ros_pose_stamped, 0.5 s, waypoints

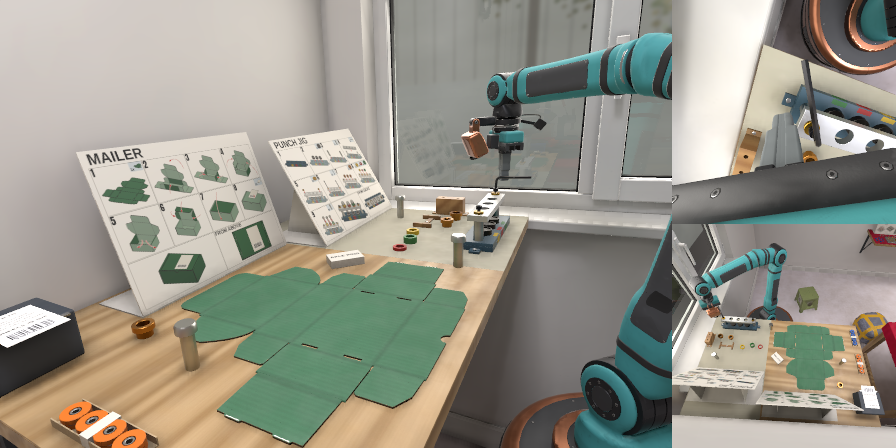R 347 -315 125, 0 0 -100, -50 87 0, 0. Camera 228 881 331, 46 -85 -27, -89 -46 -7
pose: {position: {x: 0.3467, y: -0.3149, z: 0.1253}, orientation: {x: -0.258, y: 0.966, z: -0.002, w: 0.001}}
gripper: {position: 0.0000}

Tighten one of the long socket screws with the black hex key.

pose: {position: {x: 0.3241, y: -0.2940, z: 0.1251}, orientation: {x: -0.275, y: 0.962, z: 0.000, w: 0.000}}
gripper: {position: 0.0003}
